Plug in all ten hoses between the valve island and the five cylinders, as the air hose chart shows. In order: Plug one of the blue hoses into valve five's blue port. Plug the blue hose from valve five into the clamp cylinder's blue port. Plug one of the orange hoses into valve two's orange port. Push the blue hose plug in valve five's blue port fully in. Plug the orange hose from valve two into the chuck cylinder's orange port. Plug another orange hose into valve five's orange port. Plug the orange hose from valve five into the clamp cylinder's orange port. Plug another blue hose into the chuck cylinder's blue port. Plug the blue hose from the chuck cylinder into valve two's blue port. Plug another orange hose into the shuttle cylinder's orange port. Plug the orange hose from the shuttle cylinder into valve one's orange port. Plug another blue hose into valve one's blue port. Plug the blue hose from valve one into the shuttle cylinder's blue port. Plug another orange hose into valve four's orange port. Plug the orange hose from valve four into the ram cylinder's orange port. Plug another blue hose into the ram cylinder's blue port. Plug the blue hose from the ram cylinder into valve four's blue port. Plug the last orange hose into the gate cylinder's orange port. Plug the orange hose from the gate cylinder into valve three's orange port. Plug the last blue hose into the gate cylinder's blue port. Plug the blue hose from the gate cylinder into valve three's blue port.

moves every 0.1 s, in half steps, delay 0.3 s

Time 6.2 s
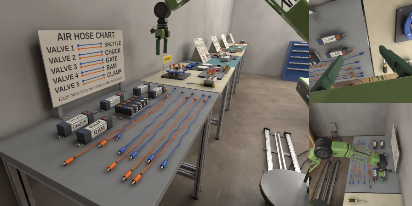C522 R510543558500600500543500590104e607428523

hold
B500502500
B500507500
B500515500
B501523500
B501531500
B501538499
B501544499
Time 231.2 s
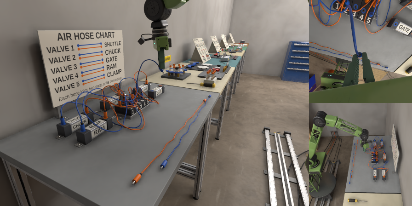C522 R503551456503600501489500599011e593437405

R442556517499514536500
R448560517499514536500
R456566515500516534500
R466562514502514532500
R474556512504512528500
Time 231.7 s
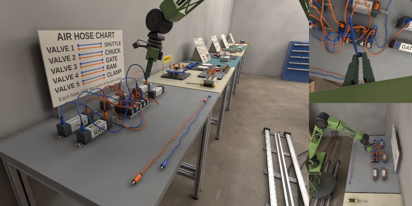C522 R486563460471596500502500600011e589441410

R480552512504510522500
R484554508502506514500
R490548506502504506500
R496532502
R498516500500500500500
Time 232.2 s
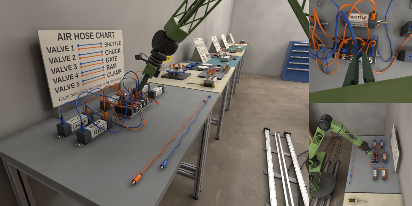C522 R479576463452588506512500599011e585444413

hold
hold
hold
hold
hold
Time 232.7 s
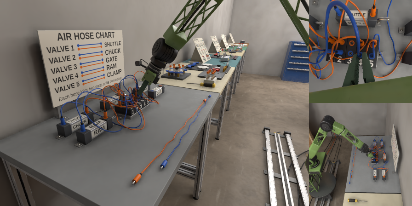C522 R478582463451587506513500599011e581447416

hold
hold
hold
hold
hold
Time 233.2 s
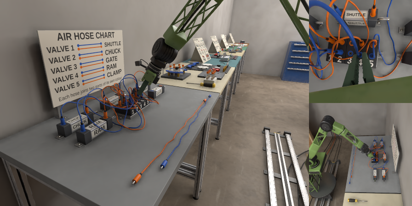C522 R478582463451587506513500599011e581447416

R498506498
R498512498
R498514498
R500514500
R500518500
R500522500
R500526500
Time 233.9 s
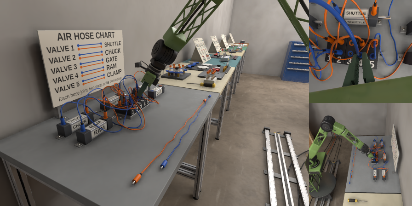C522 R478584463451587506513500599011e580448416

R498526500
R498526500
R498516500
R500508500
R500500500
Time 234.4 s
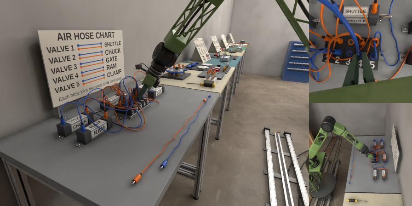C522 R478587463450586507513500599011e579449417

R500498500
hold
hold
hold
hold
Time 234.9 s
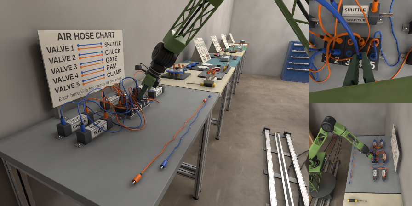C522 R478587463451587506513500599011e579449417

hold
hold
hold
hold
R500498500500500502510
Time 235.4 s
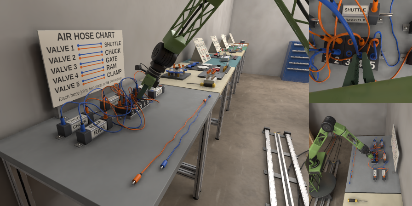C522 R478587463451587506513500599011e579449417

R500498500500500502508
R502500500500500500500
R500502500
R500500500
R506492498
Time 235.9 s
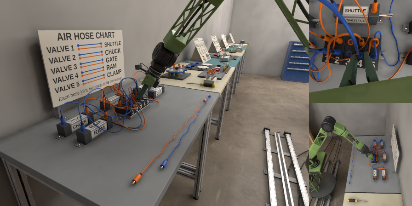C522 R478586463450586506513500599019e579449417

R514478498
R524452498
R530434496500498498500
R534432494498492490500
R534444496498486482500
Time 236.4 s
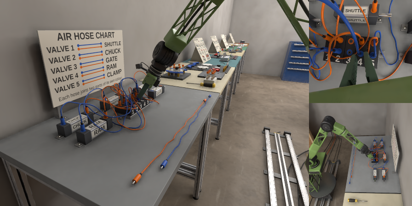C522 R480583462450587506513500599019e583446415

R538448501498484476503
R546442499498480472500
R556444501500478470500
R562448505502478470500
R568452505502478470500
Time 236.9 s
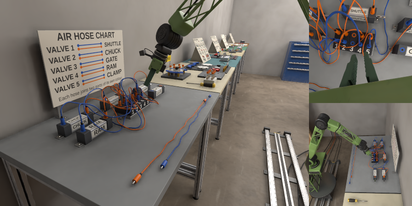C522 R490567462462592501503500600022e593439411

R572460507502478468500
R576470507504478468500
R578478509506476470500
R580488511506476470500
R582500513508478468500
